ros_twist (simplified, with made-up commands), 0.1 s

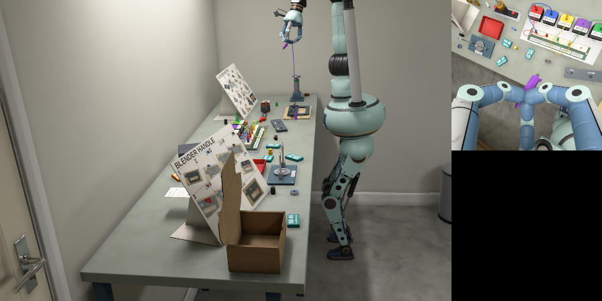R 248 347 1333, 26 36 -90, -11 -91 -40, 1, tips 0 -10 132, 5 2 130, -8 5 132. Base. Camera 50 2565 1629, 22 -91 -34, -97 -21 -9

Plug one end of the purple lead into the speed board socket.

twist: {linear: {x: 0.037, y: -0.015, z: -0.072}, angular: {x: 0.12, y: 0.15, z: -0.09}}
gripper: {position: 0.000}
thumb: {thumb_x: 0.000, thumb_y: 0.000, thumb_z: 0.000}
index: {index_x: 0.000, index_y: 0.000, index_z: 0.000}
middle: {middle_x: 0.000, middle_y: 0.000, middle_z: 0.000}
cmd_vel: {linear: {x: 0.000, y: 0.000}, angular: {z: 0.00}}
